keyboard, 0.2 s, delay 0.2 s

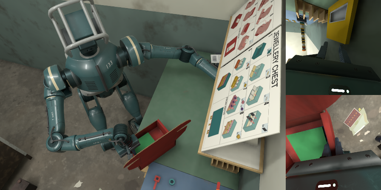R -160 1002 353, 10 98 -16, -83 0 -56, 12. L 382 911 463, 15 24 -96, 99 -11 12, 36. Base. Camera 1041, -9 81 59, 99 11 0

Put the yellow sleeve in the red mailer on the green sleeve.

R> x6 L> d8 f22 w24 k1 e3 j2
